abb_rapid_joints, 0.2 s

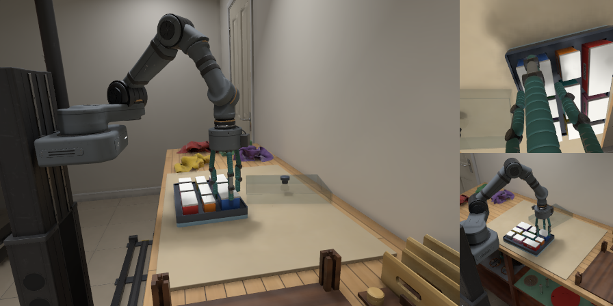R joints -39 75 44 105 -9 35 13, 487 -125 83, 1 -1 -100, -85 -53 0, 68. Torso joints 871. Base. Camera 356 -935 396, 17 96 -23, 98 -18 -3
MoveAbsJ [-38.9,75.2,44.1,105.1,-9.0,34.9,12.5], vmax, fine, tool0;
g_MoveTo 67.7;
Set_torso [870.9];
Set_base [0.0,0.0,0.0];

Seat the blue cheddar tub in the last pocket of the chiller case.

MoveAbsJ [-39.0,75.2,45.5,104.8,-8.6,33.6,12.9], vmax, fine, tool0;
g_MoveTo 60.4;
